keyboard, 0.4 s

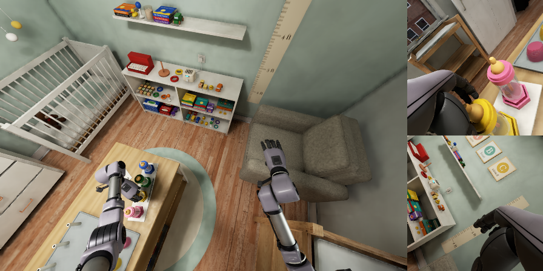R 315 637 248, 29 82 49, -19 -45 87, 96, tips 15 -12 123, 26 105 124, 5 106 125, -16 106 122, -40 102 103. L -414 881 88, -1 100 2, -78 -2 62, 68, tips 15 -5 125, 24 -89 126, 5 -88 125, -11 -40 63, -27 -38 57. Base. Camera 1800, 0 87 49, 100 0 0

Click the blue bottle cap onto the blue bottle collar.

L> r2 x1 thumb 0 -1 0 ring 0 0 2 little -1 0 1
